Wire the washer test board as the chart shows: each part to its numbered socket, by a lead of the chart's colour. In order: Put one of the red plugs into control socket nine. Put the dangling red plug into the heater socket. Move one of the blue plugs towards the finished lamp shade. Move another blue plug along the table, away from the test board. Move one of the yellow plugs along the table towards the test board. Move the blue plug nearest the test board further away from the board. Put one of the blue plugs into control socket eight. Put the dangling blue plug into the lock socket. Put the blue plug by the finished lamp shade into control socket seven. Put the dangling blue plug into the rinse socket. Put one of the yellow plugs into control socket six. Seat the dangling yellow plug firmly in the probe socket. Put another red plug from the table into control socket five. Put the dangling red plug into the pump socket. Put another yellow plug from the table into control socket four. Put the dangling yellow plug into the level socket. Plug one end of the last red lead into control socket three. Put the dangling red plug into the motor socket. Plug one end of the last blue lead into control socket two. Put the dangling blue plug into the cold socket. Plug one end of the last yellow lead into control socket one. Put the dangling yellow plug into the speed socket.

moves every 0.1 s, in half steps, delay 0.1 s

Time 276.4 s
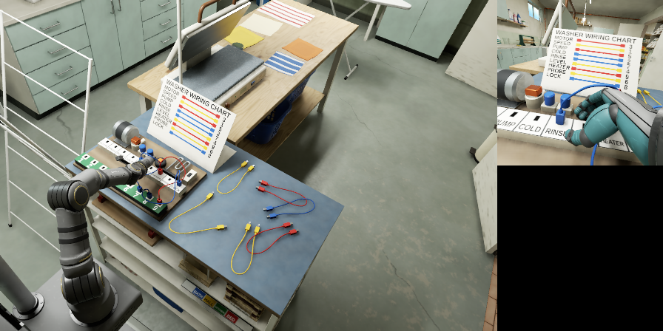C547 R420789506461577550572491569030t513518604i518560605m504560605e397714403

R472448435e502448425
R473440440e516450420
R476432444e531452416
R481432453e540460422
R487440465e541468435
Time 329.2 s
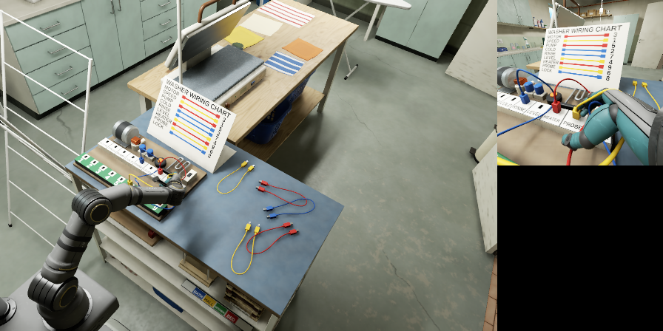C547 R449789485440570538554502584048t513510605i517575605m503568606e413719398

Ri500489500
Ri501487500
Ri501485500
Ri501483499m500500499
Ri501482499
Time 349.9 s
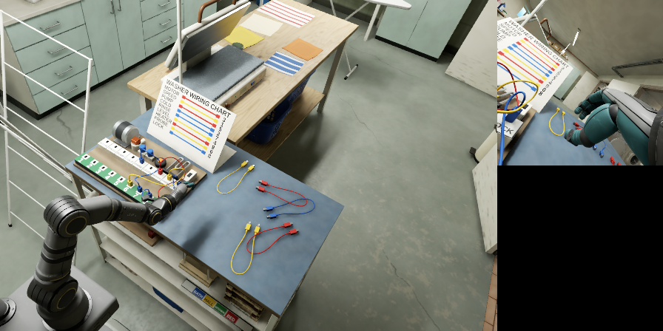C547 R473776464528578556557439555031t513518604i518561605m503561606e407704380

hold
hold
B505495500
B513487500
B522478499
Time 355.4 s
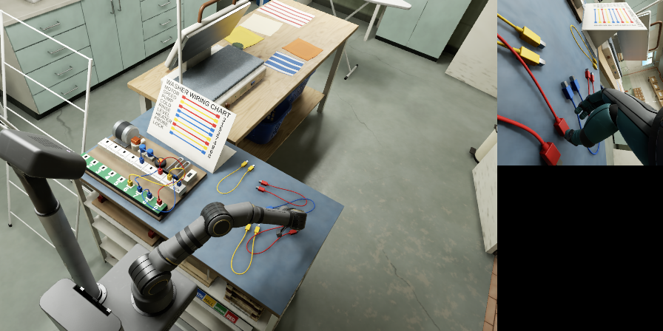C547 R576803456531594513462500593031t513518604i518561605m503561606e504732404

R500534502
R500524500
hold
R500508500
hold
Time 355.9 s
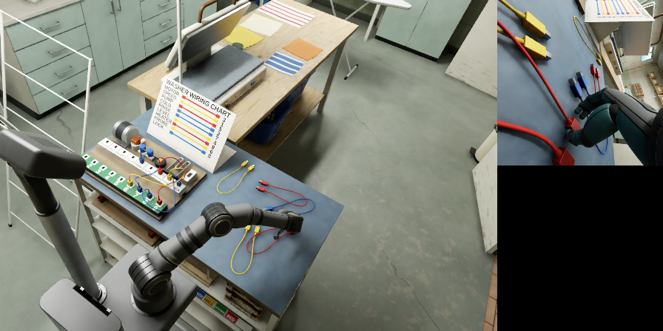C547 R576808456532594512465500594030t513518604i518561605m503561606e504734405

Ri500500501
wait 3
Rt500502500i500497500m500497499
Rt500504500i500495500m500494500
Ri500495500
Rt500504500i500494500m500495500
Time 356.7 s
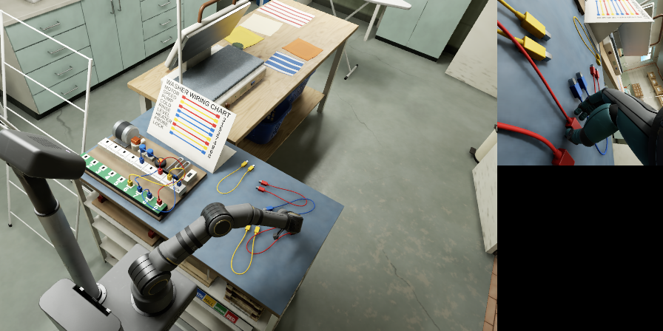C547 R576808457532594513465499594025t513520604i517559606m503557605e504734405

Rt500503501i500493500m500494500
Rt500503500i500492499
Rt500504500i501491499m500495500
Rt500500499i501492499m500499499
Ri500493500
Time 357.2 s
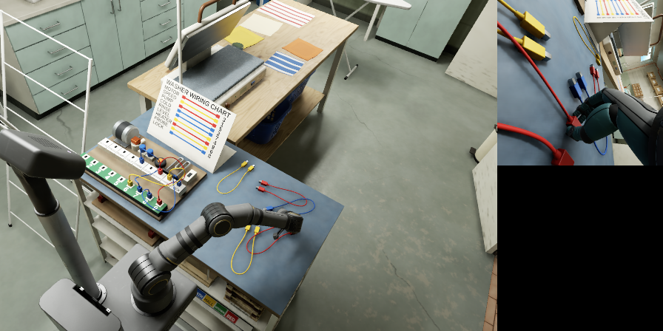C547 R576808457532594513465499594015t513523605i518552606m503551606e504734405

Ri500493500
Ri500492499
Rt500504500i500494498m500499500
Rt501511498i499491496m500497499
Rt501518495i499488494m500495498
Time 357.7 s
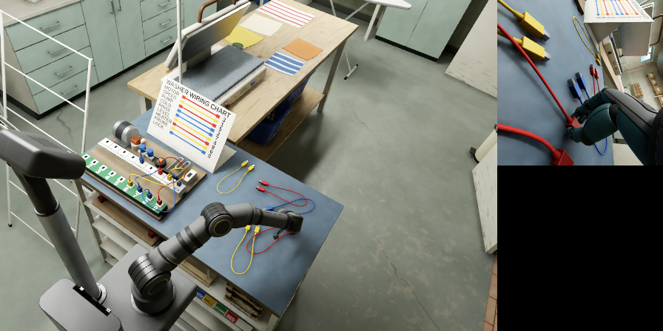C547 R576808457532594513465499594015t513522604i518548606m503551605e504734405

Rt502518494i499487494
Ri500486494m500495498
Ri500486495
hold
hold
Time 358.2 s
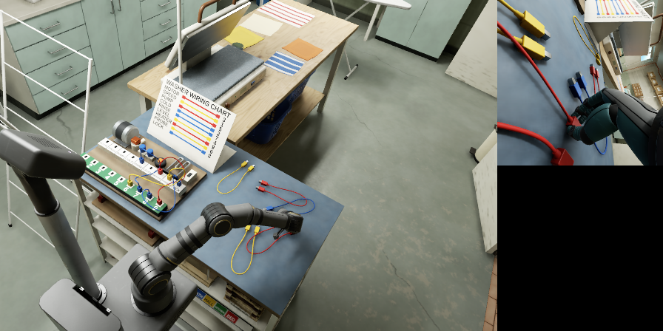C547 R576808457532594513465499594012t513524604i519548606m503550605e504734405

hold
R501492496
R499474496500500502500
R490450488501500504500
R477430481502500509500t501512497i498490496m501496499
R455416461505500517500
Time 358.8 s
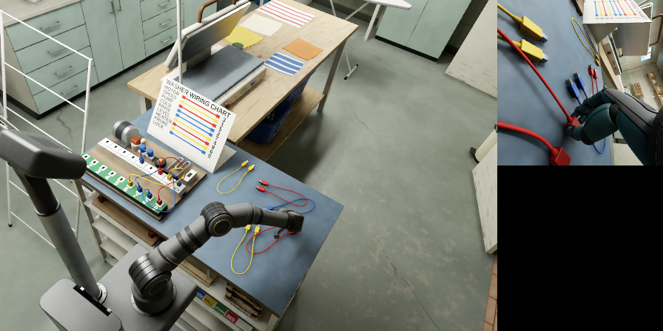C547 R576805456531594512465499594012t513524604i519547606m503550605e504732405

R435408445510500524500
R416400429515500529500t502515496i499489496
R407394423520500532500t502517495m500496498
R402390420524502531500t503519494i499487495m500495498
R404386420531502530500
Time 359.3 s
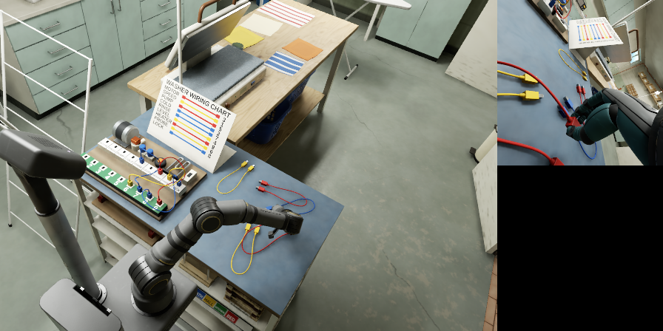C547 R563787446517597519466487593012t513524604i519547606m504550605e495717397

R405380422538506526500
R410374427542508523500
R415368432551512518500
R424364438558514513500
R433360446566516509500
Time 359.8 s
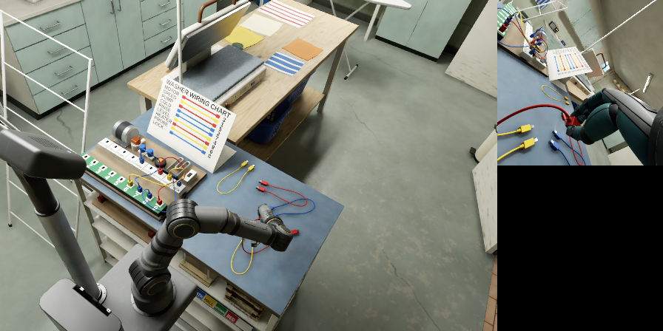C547 R544763431504590544475459588012t513524604i520547606m504550605e479702382

R443360456570518506500
R456362467575518502500
R467366473577520501500
R475372481577520501500
R482376488577520501500
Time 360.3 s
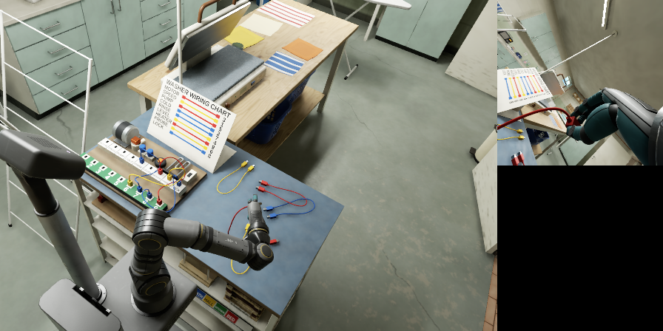C547 R533734424509560580486421560012t513524604i520547606m504550605e463697369

R489382496577518501500
R494386501579516501500
R499392506579516503500
R502396509580516508500t504519494
R504400513579516511500
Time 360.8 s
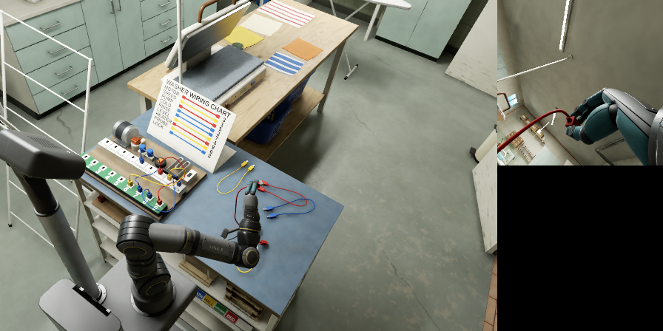C547 R530708423520511597492401513012t513524604i520547606m504550605e455697365

R503406517579516513500
R500412518574514517500
R498424520570514520500
R499438518557510519500
R497454516546508517500
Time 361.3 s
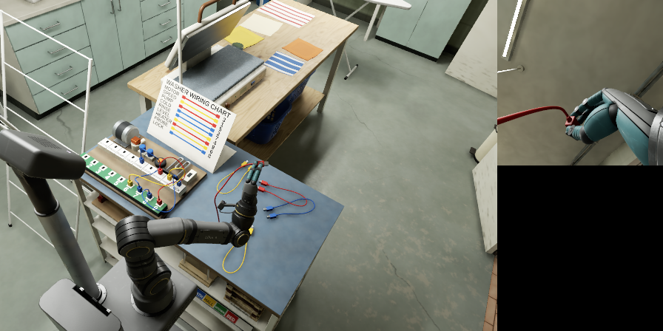C547 R530688425531464588499408462012t514523604i520547606m504549605e454697364

R498470510530504512500
R498482508521502508500t503513496i497490496m500497498
R501490504
Rt503514496
R502496502502502500500t502514496i499490496
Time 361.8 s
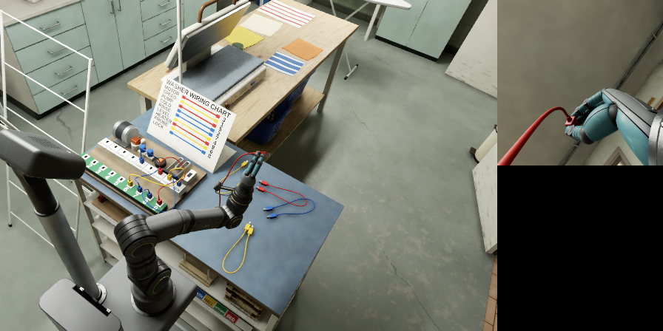C547 R530681427538448576505419442012t515523604i518547606m504549604e455697365

hold
hold
R502500500
hold
hold
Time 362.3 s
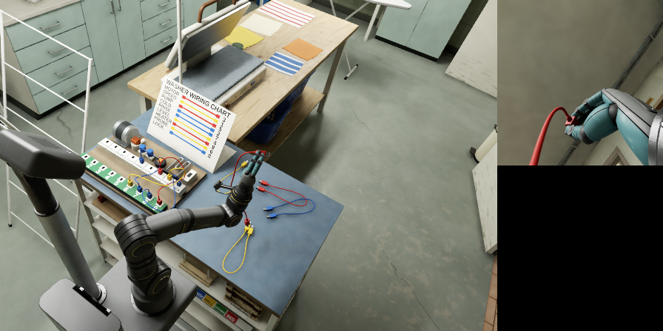C547 R530680427538447576504419441012t515523604i518548606m504549604e455697365

hold
hold
R504500503
Rt500514496m500498499
hold
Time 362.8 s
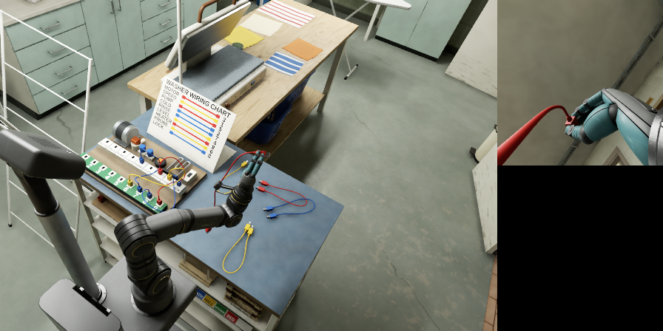C547 R530680427538447576504419441012t515523604i518548606m504549604e455697365

hold
R502502500
hold
hold
hold
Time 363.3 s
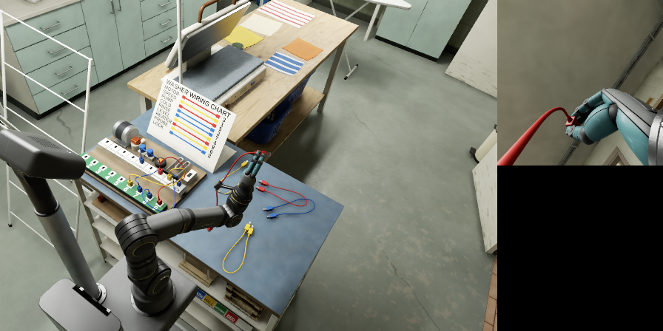C547 R530681427538447576504419441013t513523604i518548606m504550604e455697365

hold
hold
hold
hold
hold
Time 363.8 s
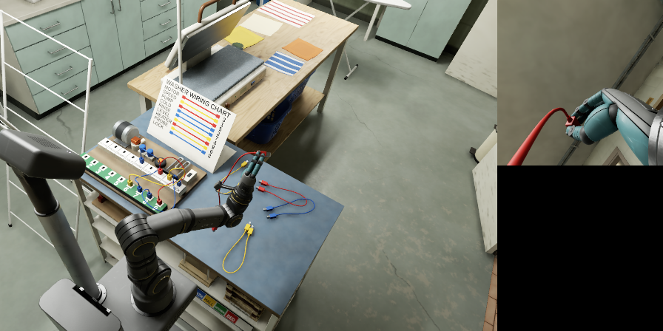C547 R530681427538447576504419441013t513524604i518548606m504550604e455697365

hold
hold
hold
hold
hold
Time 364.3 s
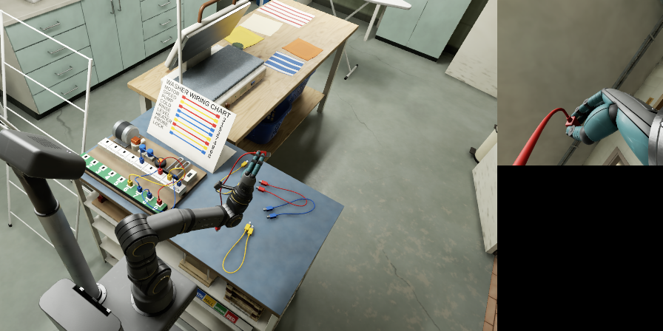C547 R530681427538447576504419441013t513524604i518548606m504550604e455697365

hold
hold
hold
hold
hold
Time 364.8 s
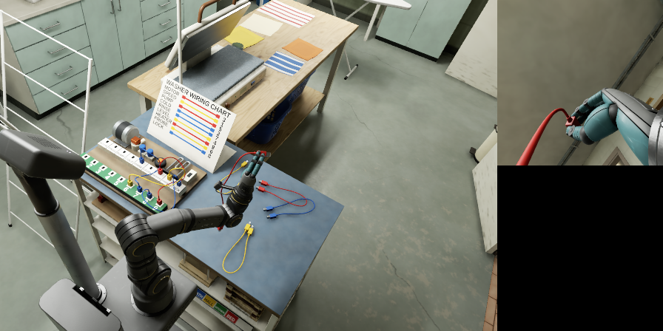C547 R530681427538447576504419441013t513524604i518548606m504550604e455697365

hold
hold
hold
hold
hold
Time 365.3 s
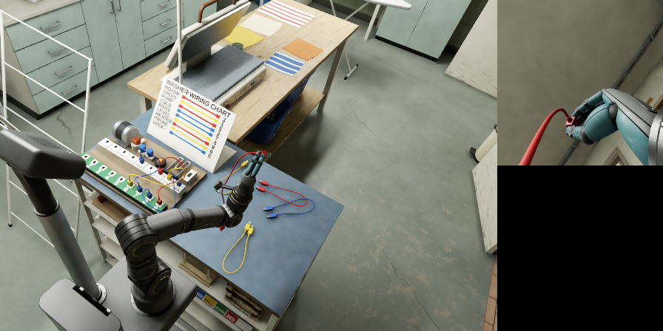C547 R530681427538447576504419441013t513524604i518548606m504550604e455697365

hold
hold
hold
hold
hold
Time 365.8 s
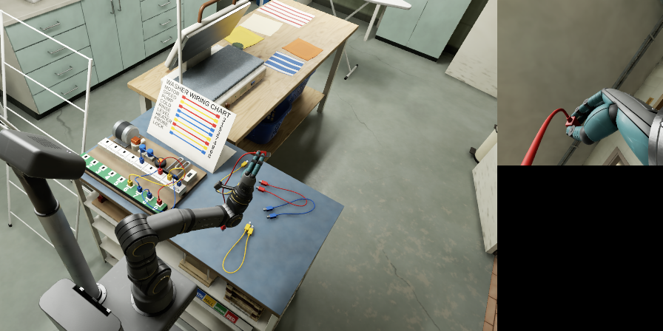C547 R530681427538447576504419441013t513524604i518548606m504550604e455697365

hold
Rt503514496i499491497
hold
hold
hold
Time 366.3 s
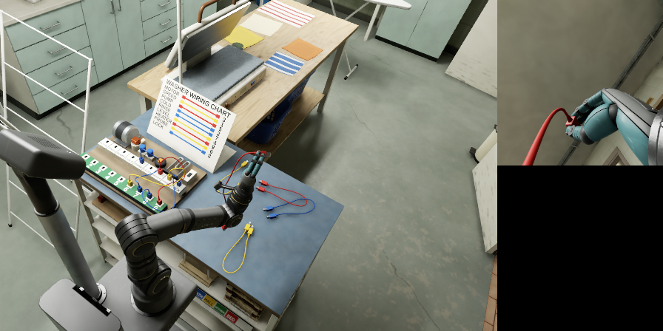C547 R530681427538447576504419441013t514524604i518548606m504550604e455697365

hold
hold
hold
hold
hold
hold
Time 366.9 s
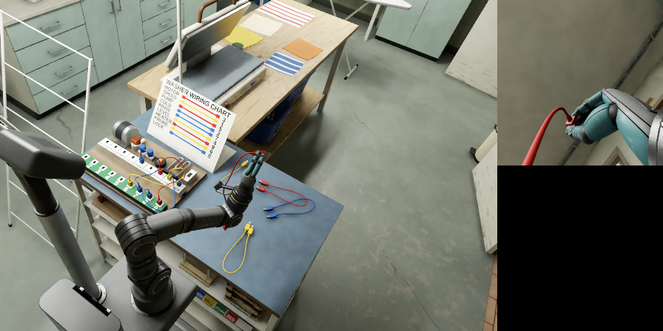C547 R530681427538447576504419441013t514524604i518548606m504550604e455697365

hold
hold
hold
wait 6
B498503500
B494512500
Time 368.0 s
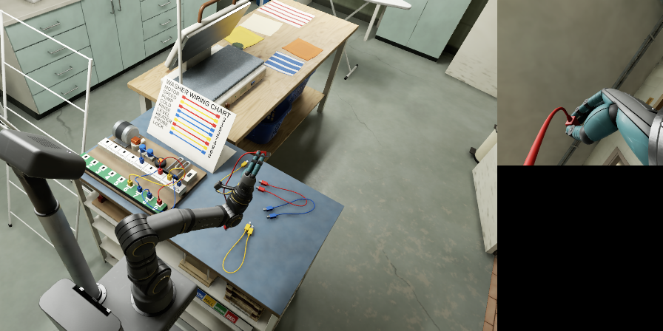C547 R530681427538447576504419441013t514524604i518548606m504550604e455697365

B487523500
B481535499
B475544499
B471552499
R498498502t501514496i499490496m500498500 B468557499
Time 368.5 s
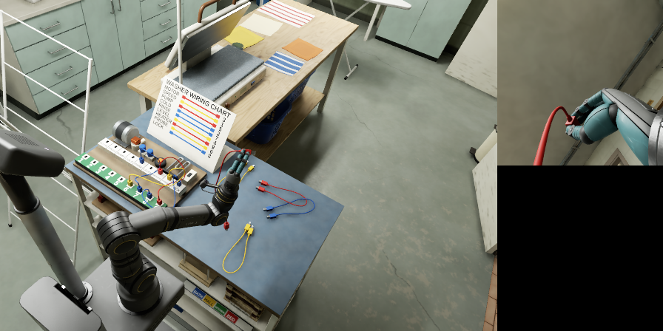C547 R516681428539447576504419441013t514524604i518548606m504550604e441697366

B467560499
B467561499
B467559499
B469555499
B473548500
